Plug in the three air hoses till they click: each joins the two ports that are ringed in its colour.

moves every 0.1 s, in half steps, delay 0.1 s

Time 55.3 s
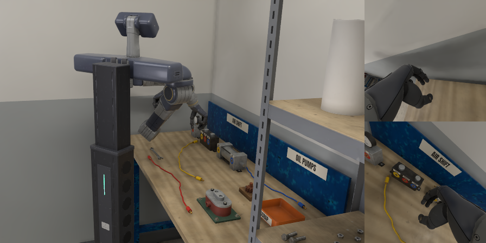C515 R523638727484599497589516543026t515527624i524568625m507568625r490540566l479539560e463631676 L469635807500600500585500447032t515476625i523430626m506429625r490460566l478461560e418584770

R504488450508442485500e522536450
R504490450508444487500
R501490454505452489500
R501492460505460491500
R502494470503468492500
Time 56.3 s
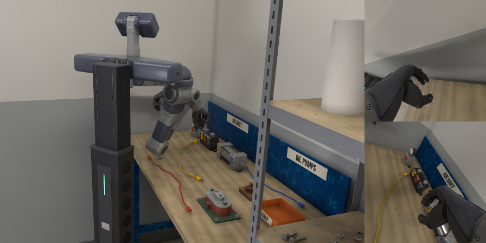C515 R525635713500600501551500586026t515527624i524568625m507568625r490540566l479539560e474642661 L469635807500600500585500447032t515476625i523430626m506429625r490460566l478461560e418584770

hold
L500498496
R498500496
L500496496
hold
R500500498
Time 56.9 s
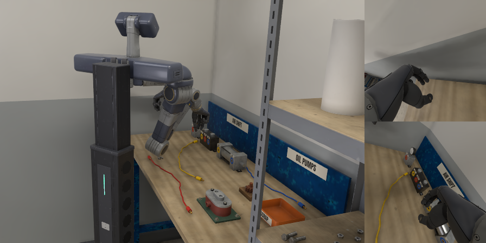C515 R524635713500600500551500586026t515527624i524568625m507568625r490540566l479539560e474642661 L469635807500600500585500447032t515476625i523430626m506429625r490460566l478461560e418584770

hold
B500500498
B499497489
B496493473
L503498494 B494488457
B493485444
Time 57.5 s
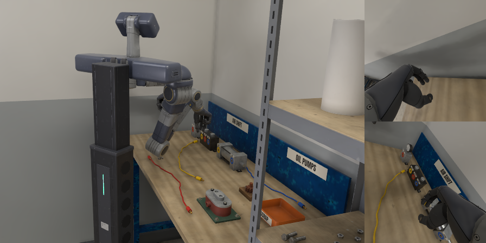C515 R530635704500600500558500582026t515527624i524568625m507568625r490540566l479539560e476642655 L482635803500600500580500441032t515476625i523430626m506429625r490460566l478461560e429584769

B492484438
B491484438
B492485443
B494488454
B496492469
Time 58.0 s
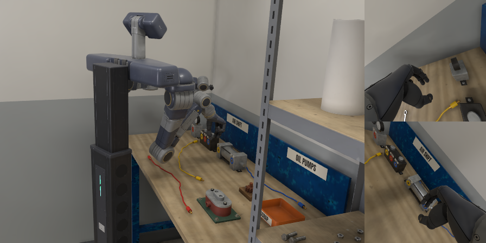C515 R543635676500600501573500568026t515527624i524568625m507568625r490540566l479539560e480642642 L517635782500600500567500425032t515476625i523430626m506429625r490460566l478461560e455584762

B498497486
hold
hold
hold
hold
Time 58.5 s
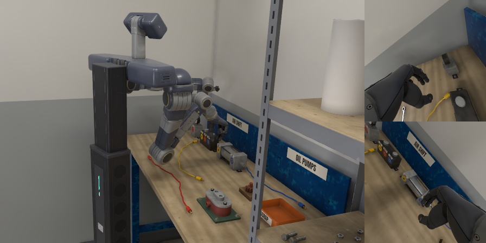C515 R545635672500600500576500565026t515527624i524568625m507568625r490540566l479539560e480642638 L522635779500600500564500423032t515476625i523430626m506429625r490460566l478461560e462584759

hold
hold
R498500498
hold
hold
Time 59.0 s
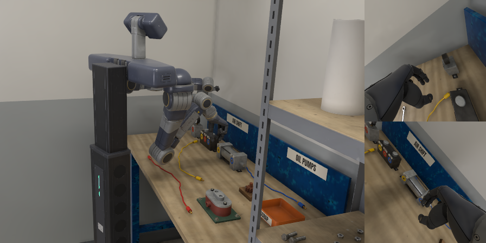C515 R545635672500600500576500565026t515527624i524568625m507568625r490540566l479539560e480642638 L522635778500600500564500423032t515476625i523430626m506429625r490460566l478461560e462584759

hold
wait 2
L500514498t500496500i500502500m500501500l500500499
L502534500t501491498i500505499m500504499r500500498l501500498
L502556500500498500500t500499500i500501500m500502500r500500499l501500500
L502568500
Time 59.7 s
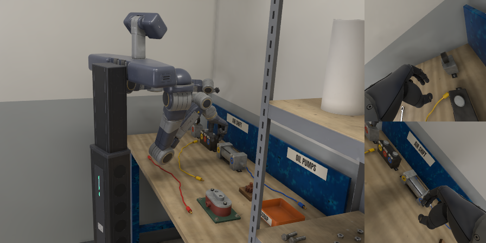C515 R545635672500600500576500565026t515527624i524568625m507568625r490540566l479539560e480642638 L523638779500600500564500423027t515473624i523432625m506431625r490460566l478461559e462586759

L500574498r500500501l500500501
L500572496e508530487
L498568496e510526487
L498560498e508524487
L498554498
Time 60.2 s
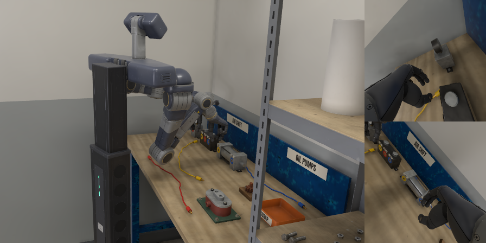C515 R545635672500600500576500565026t515527624i524568625m507568625r490540566l479539560e480642638 L523658779500600500564500423028t515475625i523432626m506431625r490460566l479461560e464595756

L498548498
L498542498
L498536498
L498530498
L500524500
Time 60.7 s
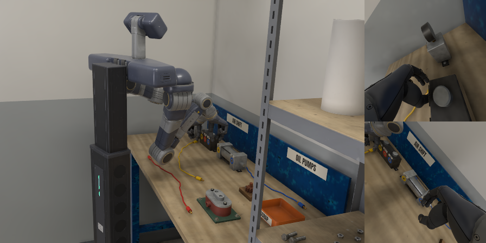C515 R545635672500600500576500565026t515527624i524568625m507568625r490540566l479539560e480642638 L523672779500600500564500423028t515475625i523432626m506431625r490460566l479461560e465601752

L500516498
L498512498
hold
hold
Li501500500
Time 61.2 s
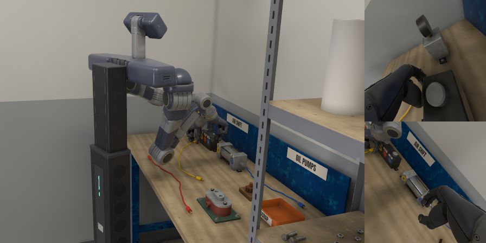C515 R545635672500600501576500565026t515527624i524568625m507568625r490540566l479539560e480642638 L523676779500600500564500423028t515475624i523432626m506431625r490460566l479461560e466603751

Lt501500500
L498504498t501495500i500505500m500504500
Li500506500m500505500
Lt500494500m500505500
Lt500494500i500506500m500505500
Lt500494500i500506500m500505500
Lt501493499i500506500m500505500
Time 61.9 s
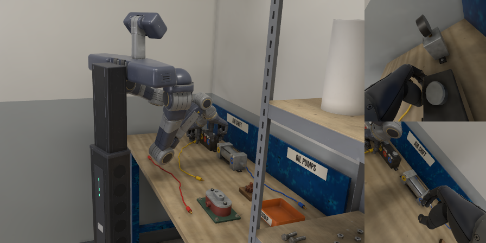C515 R545635671500600500576500565026t515527624i524568625m507568625r490540566l479539560e480642638 L524676778501600500564500423020t514472625i524438626m506437625r490460566l479461560e466603751

Lt501491499i500507500m500505500
Lt501493499i500502500m500505500
Lt501496499m500505500
L496504500t501485496i498508497m500504498
Lt504465486i496518493m499513492r500500497l500500498
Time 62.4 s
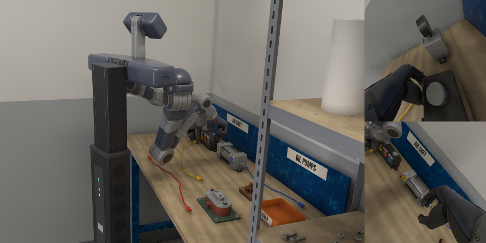C515 R545635672500600500576500565026t515527624i524568625m507568625r490540566l479539560e480642638 L523676779501600500564500423013t514471625i524443626m506444626r490460566l479461560e466603751

L496504500t507450471i494526487m498521486l501500497
Lt509446465i493528485m498523485r500500497
Lr500500497l501499497
Lt509447466m497524485r500500497
Lr500500497l500500498
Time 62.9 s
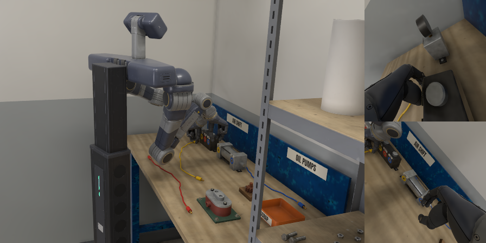C515 R545635672500600500576500565026t515527624i524568625m507568625r490540566l479539560e480642638 L523676779500600500564500423009t513468625i524446626m507444625r490460562l479461556e466603751

Lt511447466m497524484r500500497l500500498
hold
Lr500499497l500499498
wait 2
Lm497525484r500499499l500499499
hold
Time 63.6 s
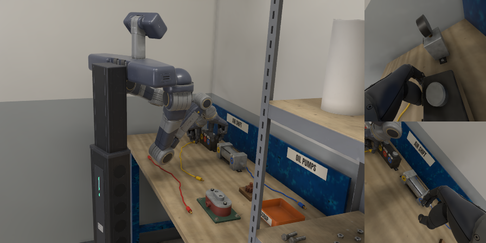C515 R545635672500600500576500565026t515527624i524568625m507568625r490540566l479539560e480642638 L523676779500600500564500423009t513468625i524446626m507444625r490459557l478459552e466603751

L498490498
L498476498t512447466r499499499l500499499
L498456500e498478514
L494442497500502500500e492472519
L483430488500506500500e475472527
L468428478500512500500e458474533
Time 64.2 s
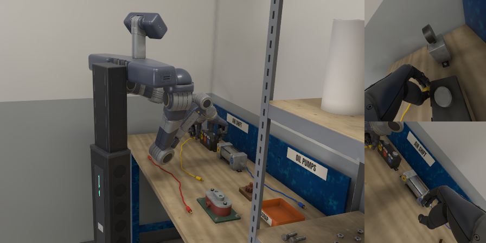C515 R545635672500600500576500565026t515527624i524568625m507568625r490540566l479539560e480642638 L523666778500600500563500423009t513468625i524446626m507444625r490458556l478458551e462598755

L444442465500520500500e433486536
L423460451500528500500e413494536
L420476446500530502500e416496528
L427486451498528502500e431478524
L442494461498524502500e451462520
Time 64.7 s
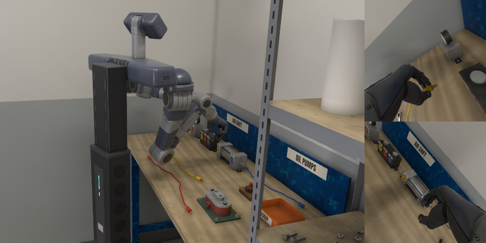C515 R545635672500600500576500565026t515527624i524568625m507568625r490540566l479539560e480642638 L507654769501600501547501412009t513468625i524446626m507444625r490458556l478458551e445595763

L457498471500518502500e470460515
L476500481t513447465r500499500e485474508
L493500491498502500500
hold
L500498498
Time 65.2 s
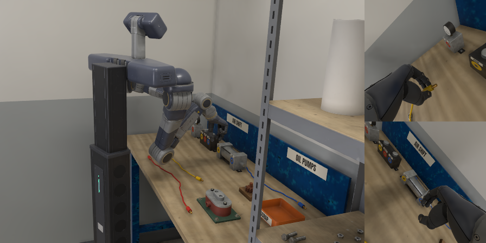C515 R545635672500600500576500565026t515527624i524568625m507568625r490540566l479539560e480642638 L498653762500600500534500406009t515468625i525445626m507444625r490457556l478458551e437588766

hold
hold
hold
hold
L513508506
L533518512
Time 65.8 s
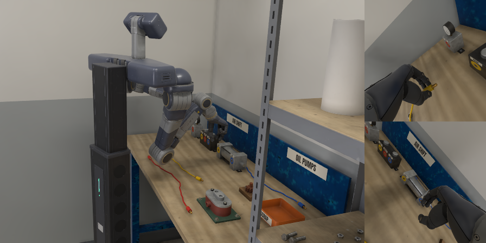C515 R545635672500600500576500565026t515527624i524568625m507568625r490540566l479539560e480642638 L498653762500600500535500406009t515468625i525445626m507444625r490457556l478458551e437588766

L550528518502498500500
L562536523e556516484
L562534523500498500500e554510484
L556528523e548510484
L546520518500498498500e540506485
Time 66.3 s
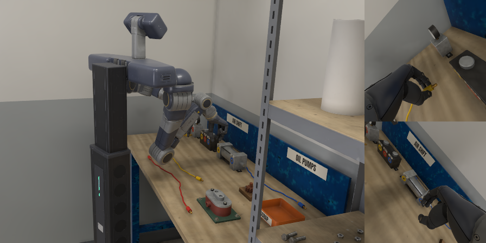C515 R545635672500600500576500565026t515527624i524568625m507568625r490540566l479539560e480642638 L513662769500600500536500407009t515468625i525445626m507444625r490457556l478458551e449591763

L537514512
L529508509
L519504506
L510502501
hold
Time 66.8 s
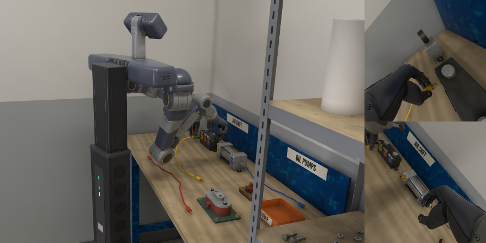C515 R545635672500600500576500565026t515527624i524568625m507568625r490540566l479539560e480642638 L521666772500600500537500407009t515468625i525445626m507444625r490457556l478458551e457593760

hold
hold
L506496503
L513496506502502500500
L518498504
L516498502
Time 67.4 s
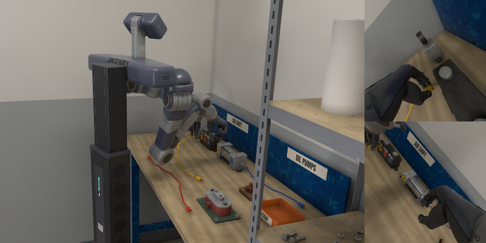C515 R545635672500600500576500565026t515527624i524568625m507568625r490540566l479539560e480642638 L524666773500600501536500407009t515468625i525445626m507444625r490457556l478458551e460593759

L512498501
L510498503
L510498503
L508498501
L506498501
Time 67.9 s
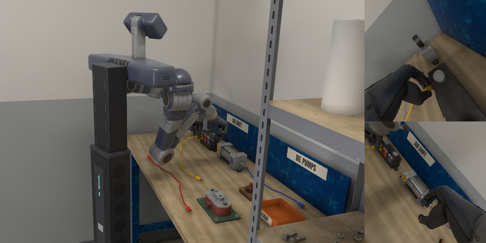C515 R545635672500600500576500565026t515527624i524568625m507568625r490540566l479539560e480642638 L527666774500600500536500407009t515468625i525445626m507444625r490457556l478458551e462593757

hold
hold
L510498501
L514498504
L516498502
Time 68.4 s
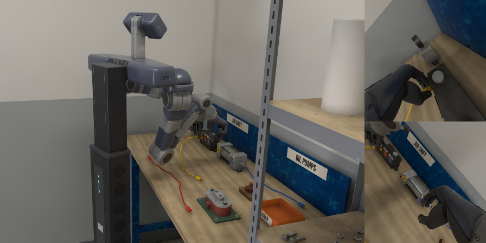C515 R545635672500600500576500565026t515527624i524568625m507568625r490540566l479539560e480642638 L528666775500600500536500407009t515468625i525445626m507444625r490457556l478458551e463593757

L514498500
hold
hold
L508498501
L506498501
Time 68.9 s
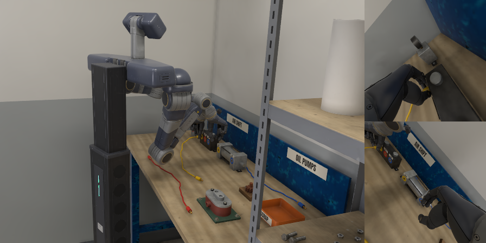C515 R544635672500600500576500565026t515527624i524568625m507568625r490540566l479539560e480642638 L528666775499600500536500407009t514468625i524445626m507444625r490457556l478458551e464593756

hold
hold
L512496499
L518496500
L522498501
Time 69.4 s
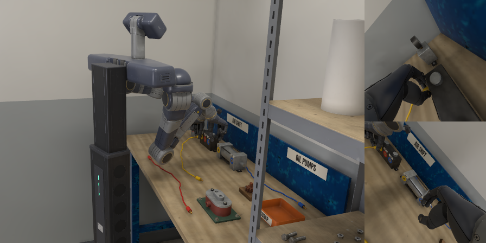C515 R544635672500600500576500565026t515527624i524568625m507568625r490540566l479539560e480642638 L529666775499600500536501407009t514468625i524445626m507444625r490457556l478458551e464593756

L524498501
L524496501t510448466m498524484
hold
L520498500
L518498500
L510496499
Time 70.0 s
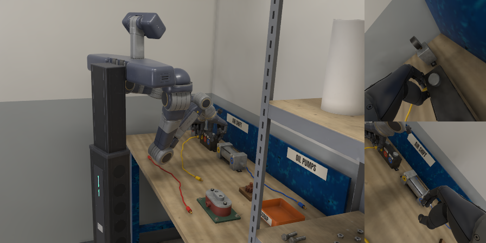C515 R544635672500600500576500565026t515527624i524568625m507568625r490540566l479539560e480642638 L530666775500600501537501407009t512468624i524445626m506444625r490457556l478458551e466593755

L502496498500504498500
L500498498
hold
hold
L502498498t507457478i495522489m499519489
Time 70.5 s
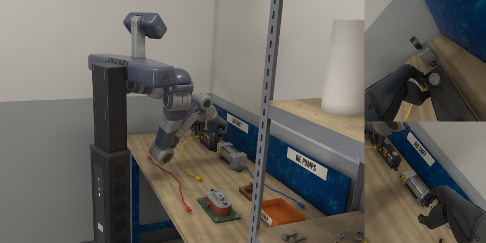C515 R545635672500600500576500565026t515527624i524568625m507568625r490540566l479539560e480642638 L529666775501600501537500407009t513468624i524445626m506444625r490457556l478458551e464594756

Lt502484495i498508497m500507497e504492500
Lt500501500i500499500m500499500
L500498498t500502500i501498500m500498500
Lt500502500i500497500m499497500
Lt500503500i500496500m499496500
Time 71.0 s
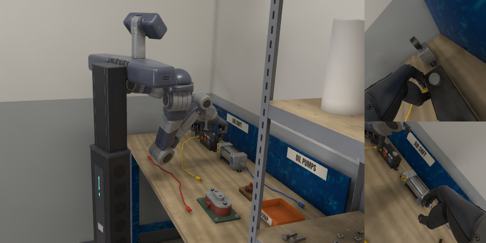C515 R545635672500600500576500565026t515527624i524568625m507568625r490540566l479539560e480642638 L529666775501600501536500407014t513471625i524443626m506442625r490457556l478458551e464593756

L496498496500502500500t501506499i500488499m500491500r500502503l501502502
L491498493500504502500t501503500i500488499m501493500r500503504l500501503
L487500490t501500500i500490499m501496500r500501505l500501504
L487500490t501498500i500499500r500500503l500501503
L491500493t501498500i500502500r500500502l501502504
